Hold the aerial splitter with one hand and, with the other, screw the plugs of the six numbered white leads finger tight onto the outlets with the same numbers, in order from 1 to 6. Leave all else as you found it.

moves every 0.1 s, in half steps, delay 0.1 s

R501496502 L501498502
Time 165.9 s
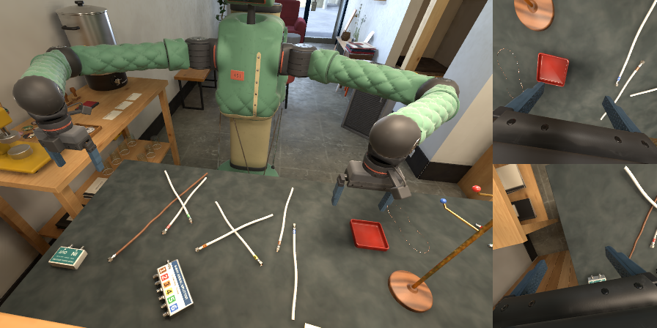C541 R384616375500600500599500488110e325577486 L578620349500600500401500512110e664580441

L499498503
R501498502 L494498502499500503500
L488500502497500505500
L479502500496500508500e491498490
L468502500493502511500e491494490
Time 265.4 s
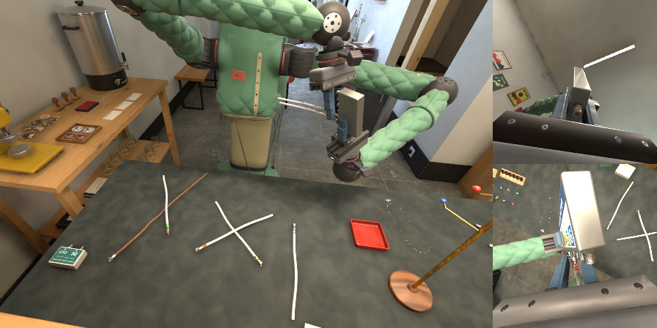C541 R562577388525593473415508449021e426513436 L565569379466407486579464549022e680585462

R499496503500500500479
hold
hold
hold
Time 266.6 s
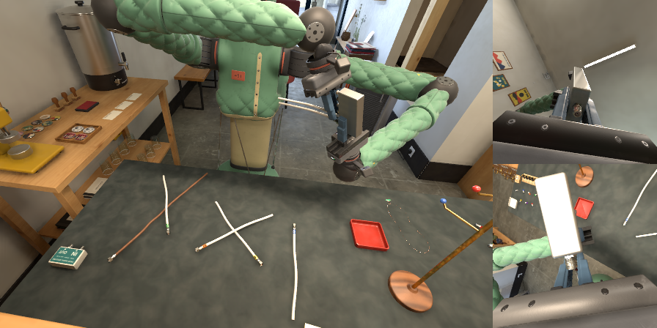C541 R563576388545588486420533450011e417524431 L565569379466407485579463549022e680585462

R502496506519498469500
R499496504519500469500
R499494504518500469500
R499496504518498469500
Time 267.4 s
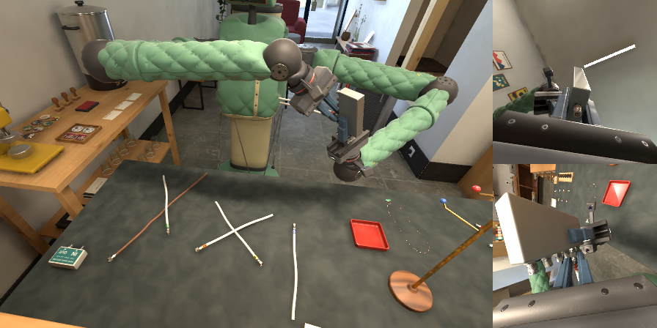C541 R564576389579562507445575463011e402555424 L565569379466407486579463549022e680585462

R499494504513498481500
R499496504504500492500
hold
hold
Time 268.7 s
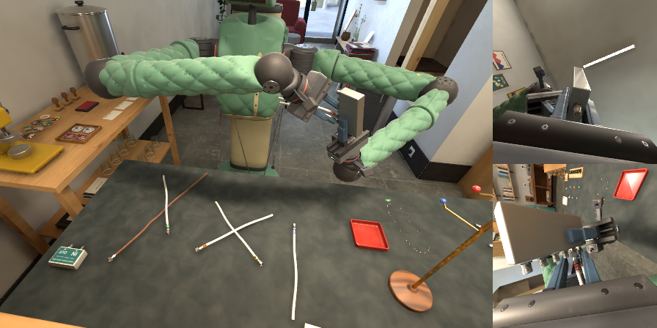C541 R564576389585552511454583468026e399567423 L565569379466407486579464549022e680585462

R450472495
R424468484
R408472475
R401486466500502500500
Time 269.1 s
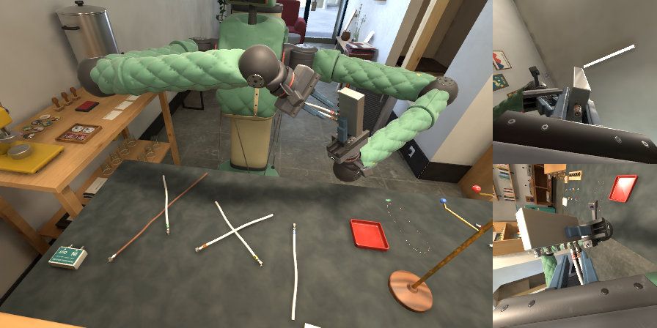C541 R553571387585552511454583468022e392567426 L565569380466407486579464549022e680585462

R403500459501504504500e448516523
R420518460503512510500
R435532462505520515500
R450544468508526518500
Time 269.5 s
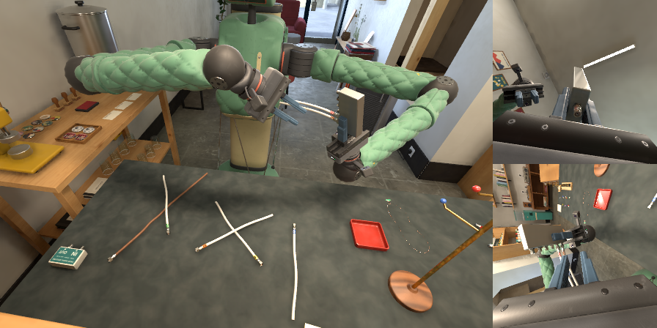C541 R535573378583555507449581472022e380568431 L565569379466407486579464549022e680585462

R453550465509530520500
R458552465507532523500
R458552465508532525500
R456552466508532525500
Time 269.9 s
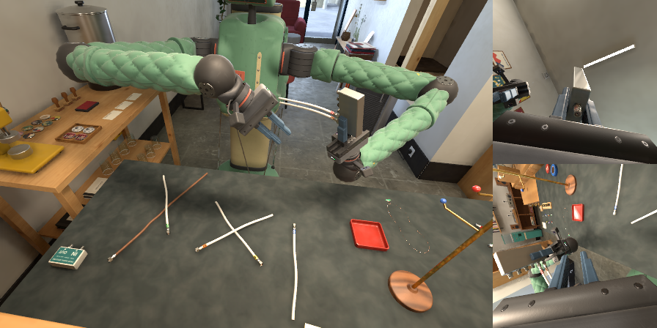C541 R526584371574567494433574489022e375560436 L565569379466407486579464549022e680585462

R456554466507532523500
R456552466507532523500
R456552466510532524500
R454550468510532524500
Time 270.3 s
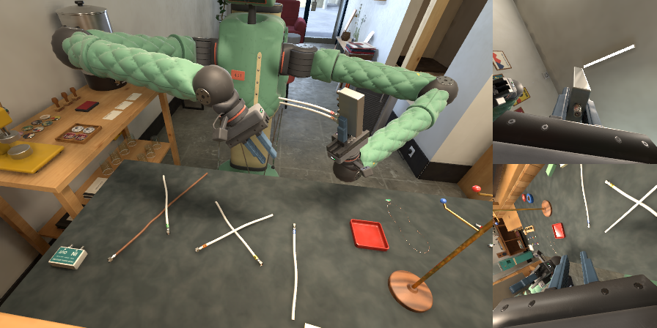C541 R517595363560578483422562510022e375551438 L565569379466407486579464549022e680585462

R454550468507532523500
R454550468507532523500e535466491
R457550470507532523500e540472487
R455550470508532525500e543478484
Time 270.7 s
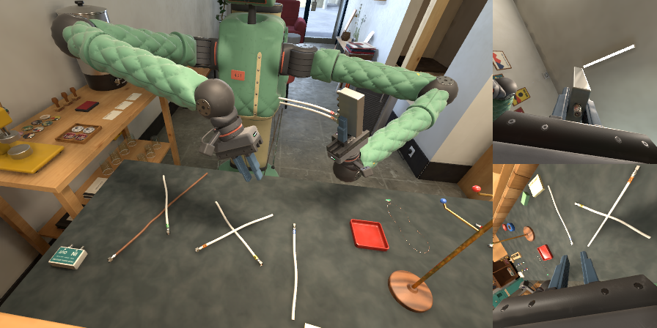C541 R508607356542588477418547532022e379543438 L565569379466407486579464549022e680585462

R453552471508532525500
R455548470507532523500
R453550471507532523500
R456550472507532523500
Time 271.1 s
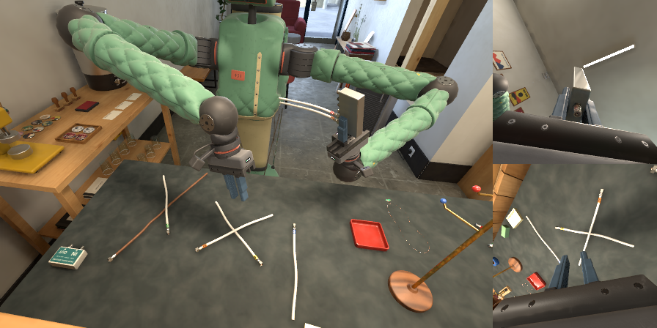C541 R499618349521595475421531553022e386538436 L565569379466407486579464549022e680585462

R453550471508532525500
R456548472510532524500
R456546474509532522500
R456546474507532523500
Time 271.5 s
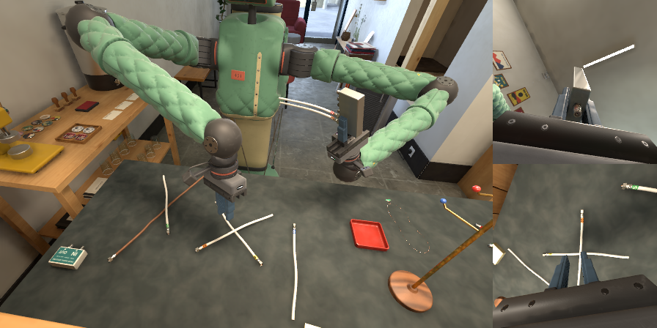C541 R490629343500598480432515572022e395537433 L565569379466407486579464549022e680585462

R457544476507530523500e560518472
R462538479506526519500e559520473
R472528484505520515500e547524477
R483514493
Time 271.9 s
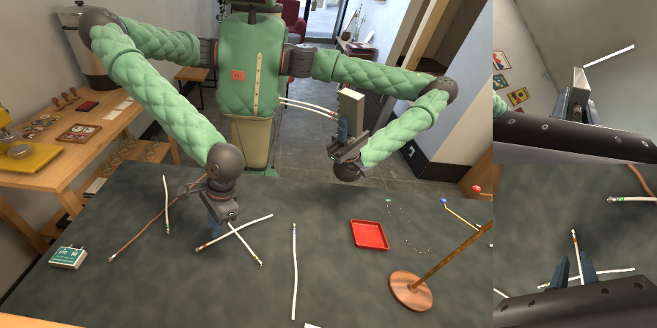C541 R482638338482597486446502584022e404538428 L565569379466407486579464549022e680585462

hold
hold
hold
hold
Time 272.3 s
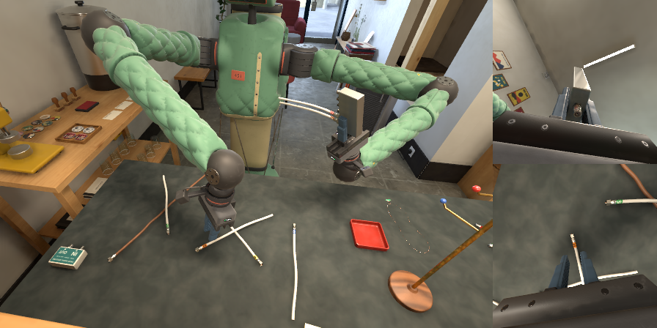C541 R481639337480597488448500586022e407539427 L565569380466407486579464549022e680585462

hold
R491510499
R483524493500498500500
R475538489
R475540487500496500500
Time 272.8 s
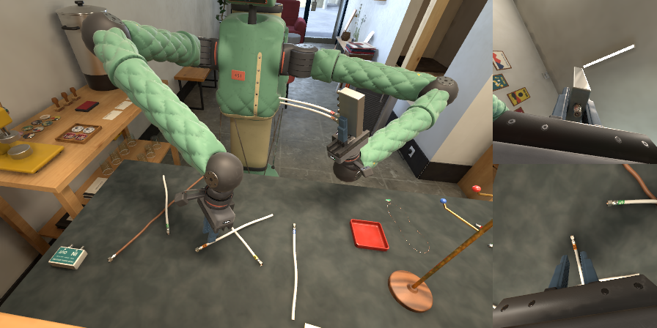C541 R479642336480597488448500585022e406541427 L565569380466407486579464549022e680585462

R479538492
R486530496
R494516500498498501500
R496510501
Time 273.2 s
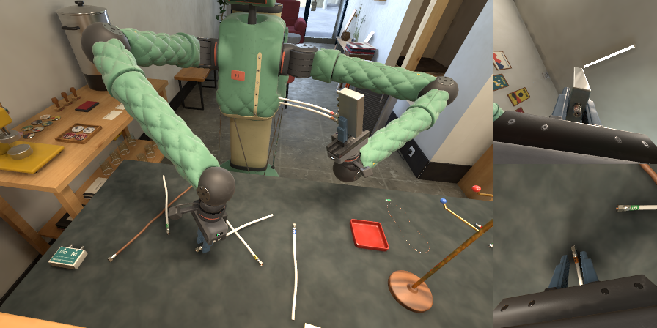C541 R475650334480597488446500584022e405546426 L565569379466407486579464549022e680585462

R499504503
hold
hold
hold
hold
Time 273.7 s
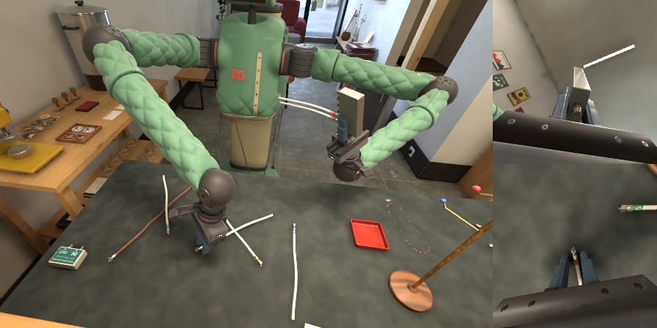C541 R475651334480597487446500584022e405547425 L565569379466407486579464549022e680585462

R499500503500500500478
hold
hold
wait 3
R498482501
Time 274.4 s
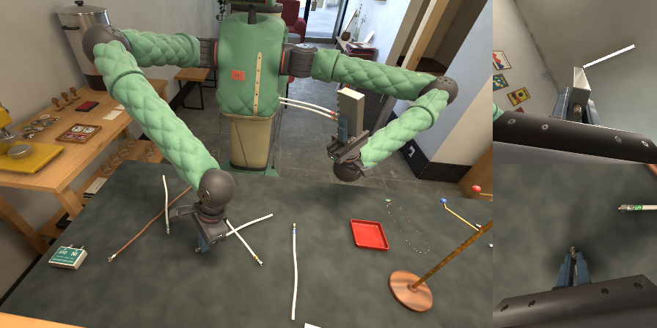C541 R475651334479597487446500584007e405547425 L565569379466407486579464549022e680585462

R498460501
R499434503
R499420504
R504418507499498496500e504474507
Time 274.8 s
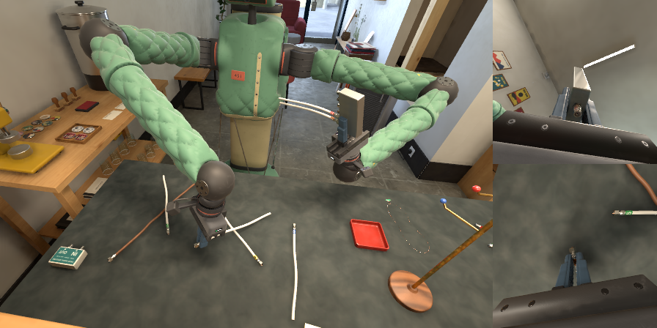C541 R475643334479597487446500584007e404543427 L565569379466407486579464549022e680585462

R510422512500494494500e499478509
R523430518498486488500e487486511
R534440527496478482500e475494512
R542446533495474477500
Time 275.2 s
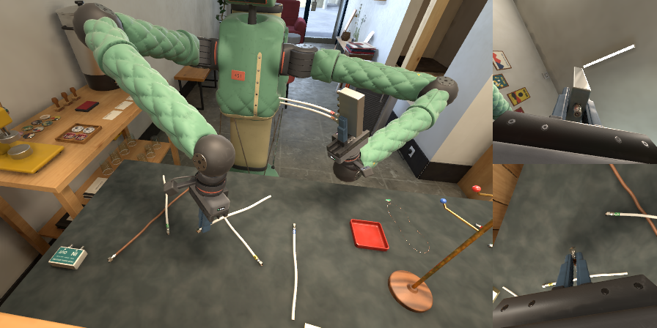C541 R479628336486598484440504580007e401536430 L565569379466407486579464549022e680585462

R548452537494472475500
R550452539493470473500
R550454539494470475500
R551452541496470474500
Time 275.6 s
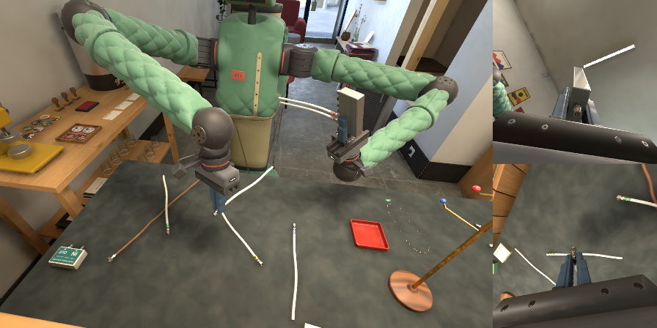C541 R489619343507598479427519566007e392534435 L565569380466407486579464549022e680585462

R551452541496470474500
R551452541493468473500
R549452541493470473500
R549450543495470472500
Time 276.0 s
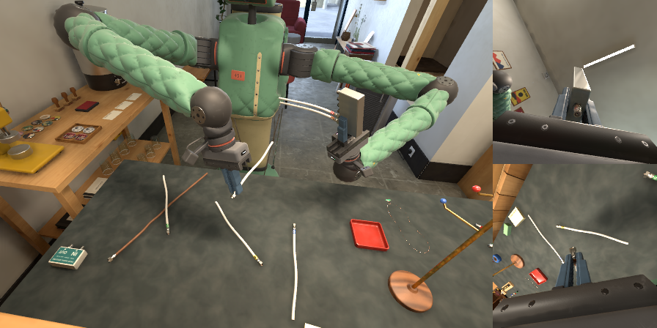C541 R500609351529594479420535548007e384538438 L565569379466407486579464549022e680585462

R549450541496470474500
R549452541494470475500
R549450541493470473500
R549450543495470472500
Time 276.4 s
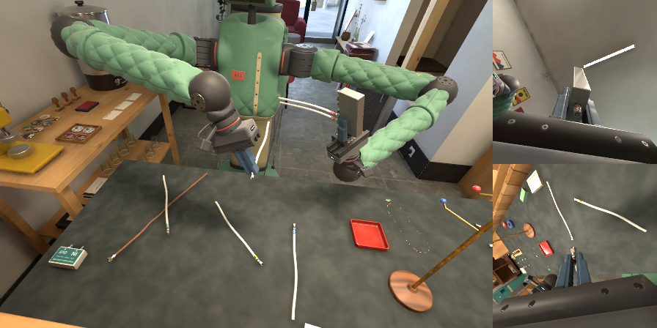C541 R510600359549586484419551529007e378544439 L565569379466407486579464549022e680585462

R547448544495468472500e498550486
R547448544494470475500e501550485
R547448544494470475500e507556481
R548448546493470473500
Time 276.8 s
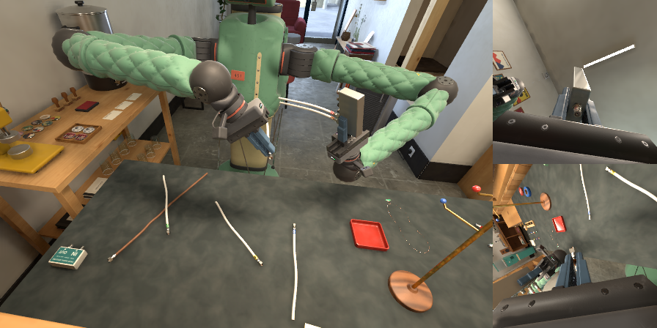C541 R520590368566575493426566510007e375552438 L565569379466407486579464549022e680585462

R546450544495470472500
R546450546496470474500
R546448546494468475500
R546446546493470473500
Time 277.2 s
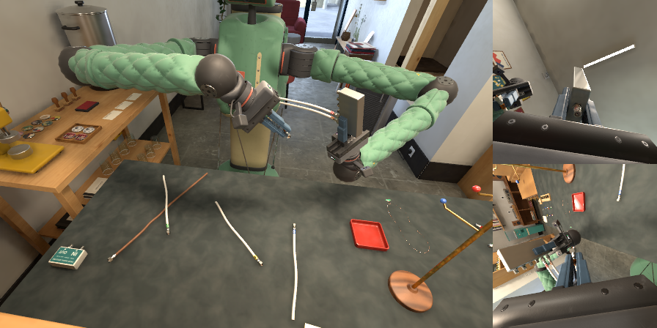C541 R530580376579562506439579492007e377563434 L565569379466407486579464549022e680585462

R544448547493470473500
R546452546494472475500
R549458543495474478500
R558472538497480484500
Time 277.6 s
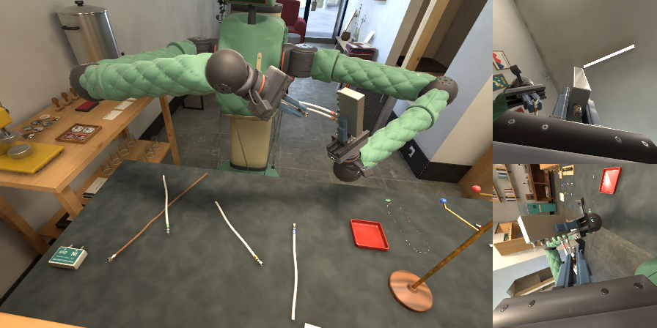C541 R540570385585548521457587477007e382573430 L565569379466407486579464549022e680585462

R567486531499488490500
R573498525
R574502523
R562504518
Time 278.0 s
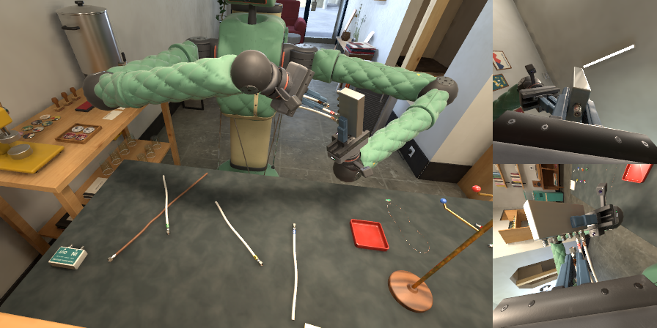C541 R554568391586543527464589474007e393577425 L565569379466407486579464549022e680585462

R547504515
R524500509
hold
hold
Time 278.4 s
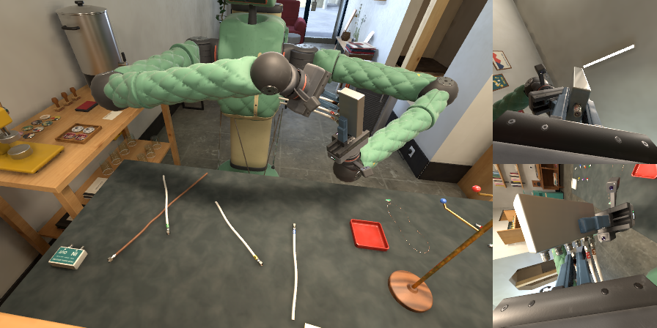C541 R563569393586543527464589474007e400576422 L565569379466407486579464549022e680585462

hold
hold
hold
hold
hold
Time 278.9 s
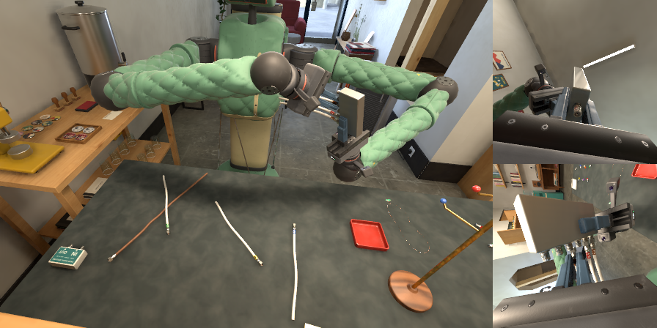C541 R563569393586543527464589474007e401576422 L565569379466407486579464549022e680585462

hold
hold
hold
R492500501499500498500
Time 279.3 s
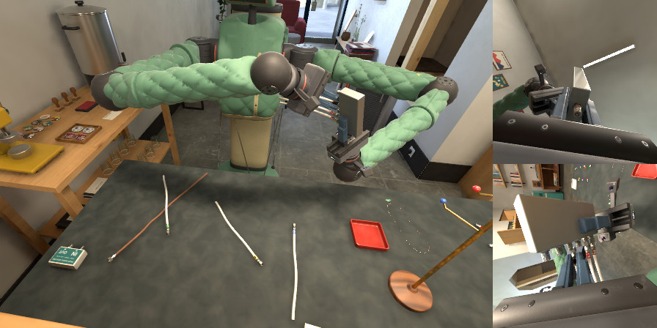C541 R563569393586543527464589474007e401576422 L565569379466407486579464549022e680585462

R485504499499502498500
R480506496499502498500
R480504498497502499500
hold
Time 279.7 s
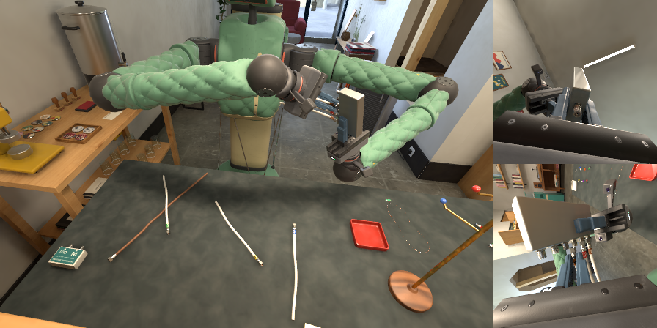C541 R560570392587542526465590474007e398578422 L565569379466407486579464549022e680585462

R494498502
hold
hold
hold
hold
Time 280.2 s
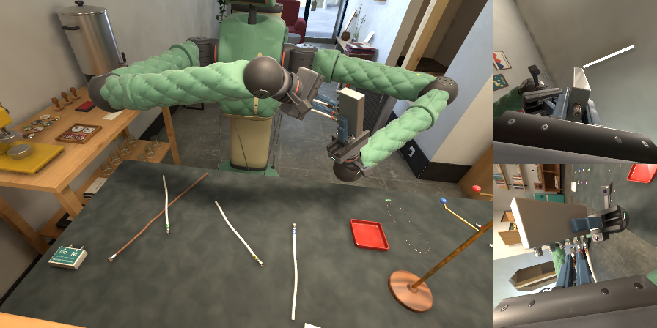C541 R559571392587542525465590473007e397578423 L565569379466407486579464549022e680585462

R498496501
R499496498
R501496497
R501496497
R501496497
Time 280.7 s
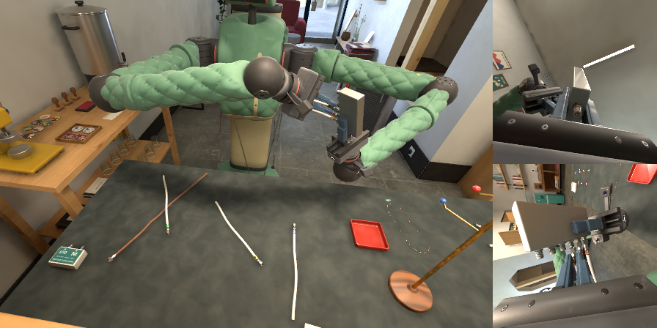C541 R560571391587542525465590473007e398578423 L565569379466407486579464549022e680585462

hold
hold
R499496503
hold
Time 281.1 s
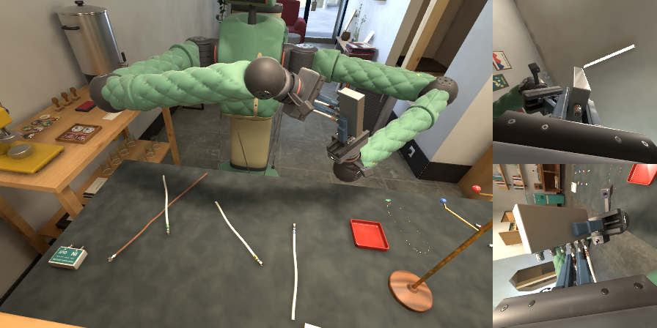C541 R560571390587542525465590473007e398578422 L565569379466407486579464549022e680585462

hold
hold
hold
hold
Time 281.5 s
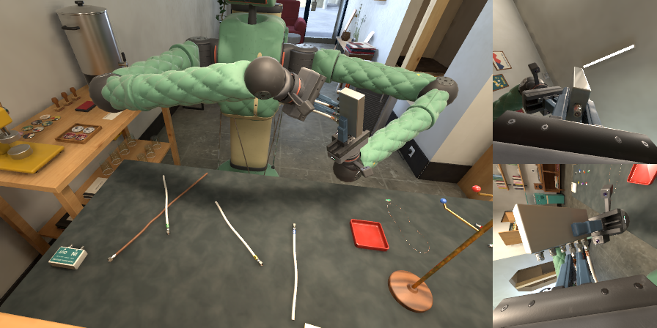C541 R560571390587542525465590473007e398578422 L565569379466407486579464549022e680585462

hold
hold
hold
hold
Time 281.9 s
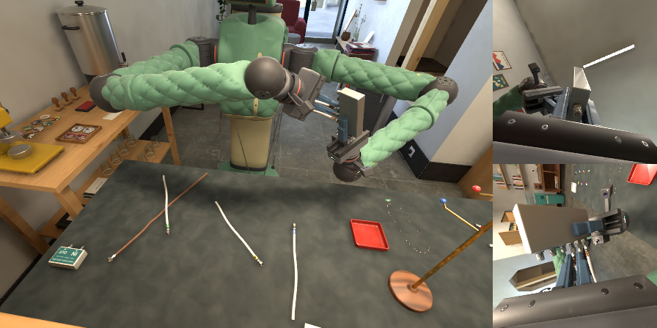C541 R560571390587542525465590473007e398578422 L565569379466407486579464549022e680585462

hold
hold
hold
hold
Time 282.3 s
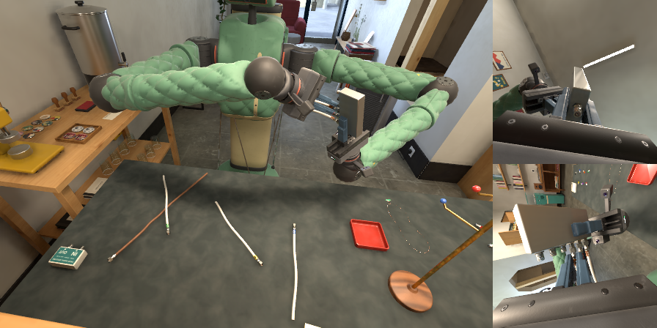C541 R560571390587542525465590473007e398578422 L565569379466407486579464549022e680585462

hold
hold
hold
R500496500
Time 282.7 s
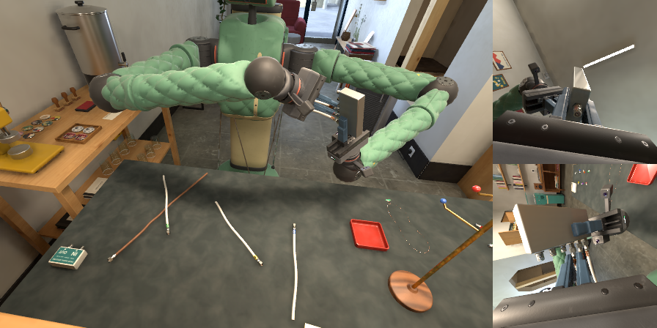C541 R560571390587542525465590473007e398578422 L565569379466407486579464549022e680585462

R501496497501500497500
R501496497508500485500
R500496500516500472500
R500496500521500466500
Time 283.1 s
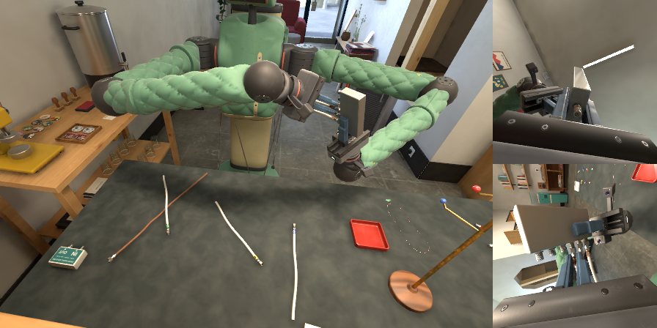C541 R560571390590535527471593476007e398581422 L566569379466407485579464549022e680585462

R499496498519500467500
R501496502512500477500
R499496504
R498494507
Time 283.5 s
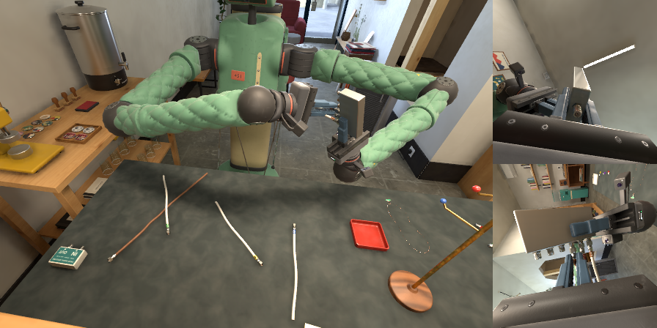C541 R560571390594515530489598487007e399601423 L565569379466407485579463549022e680585462

R497496509500500500500
hold
hold
R497498503
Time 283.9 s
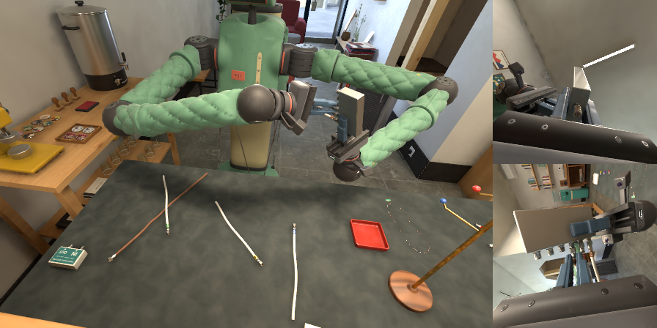C541 R560570391594515530488598487007e399601423 L565569380466407486579464549022e680585462

hold
hold
R497496505500500500540
R497496505500500500540 Le492498488
R497496505500500500540
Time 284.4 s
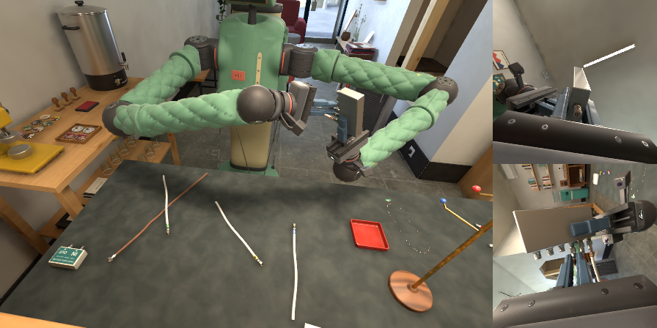C541 R560571390594515530488598487007e399601423 L565569380466407486579464549022e680585462

R497496505500498500540
R499498503500500500526
R499498503500500500500
hold
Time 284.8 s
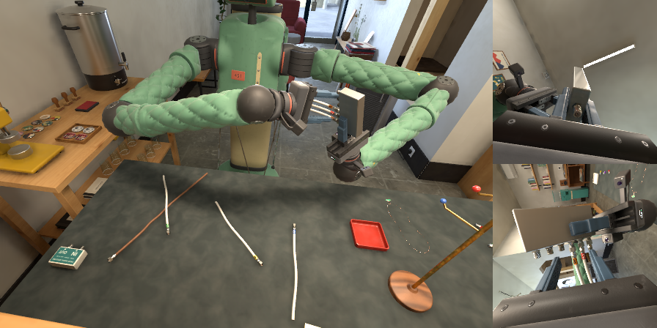C541 R560571391594515530488598487054e399601423 L565569379466407486579464549022e680585462

hold
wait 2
R496506501500490500500
R494514500503482501500
R493520498503476503500
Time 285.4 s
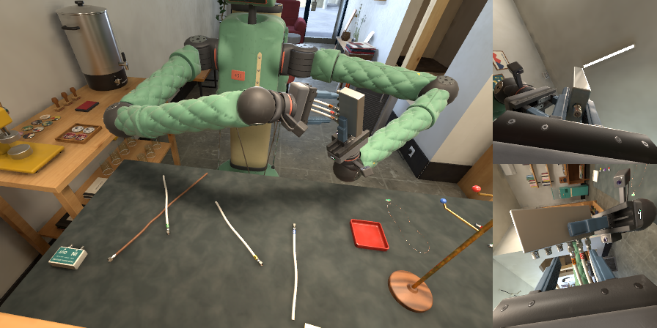C541 R560572391593515534489599487054e399602423 L565569380466407486579464549022e680585462

R496518499503478503500
R517516515501486502500
R542512533501494502500
R556508543
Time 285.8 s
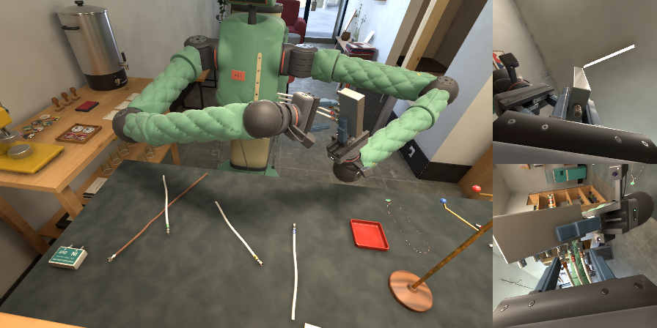C541 R561576392587516546489599487054e406606422 L565569379466407486579464549022e680585462

R552506538
R531510524
R504512505
R473504488
